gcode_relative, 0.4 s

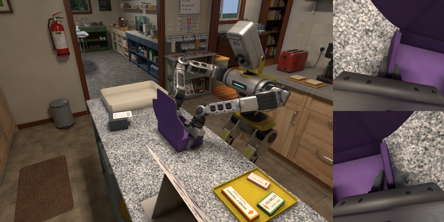R 548 -111 866, 40 2 -91, 2 -100 -1, 24. L 545 113 862, 40 0 -92, 1 -100 1, 9. Base. Camera 1037 826 1529, -41 -78 -47, -89 46 -1

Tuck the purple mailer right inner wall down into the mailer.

T1 G91 G1 X0.4 Y0.6 Z-0.5 A0.1 B0.2 C-0.4 S5.8
T2 G91 G1 X0.0 Y0.0 Z0.0 A0.0 B0.0 C0.0 S0.0
